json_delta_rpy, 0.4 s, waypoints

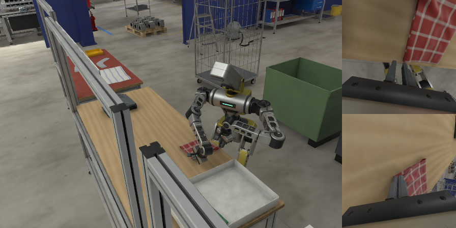R 463 -66 826, -30 -60 -74, -33 -67 67, 2. L 300 50 868, -11 -23 -97, -43 -87 26, 16. Base. Camera 1635 636 1977, -69 -51 -51, -56 82 -6

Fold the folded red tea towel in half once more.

{"right": {"position": {"x": -1.7, "y": -3.1, "z": 2.4}, "rotation": {"roll": -0.2, "pitch": -0.2, "yaw": -0.3}, "grip": 0.12}, "left": {"position": {"x": 0.0, "y": 0.3, "z": 0.0}, "rotation": {"roll": 0.0, "pitch": 0.0, "yaw": 0.7}}, "base": {"forward": 0.0, "left": 0.0, "turn_left": 0.1}}
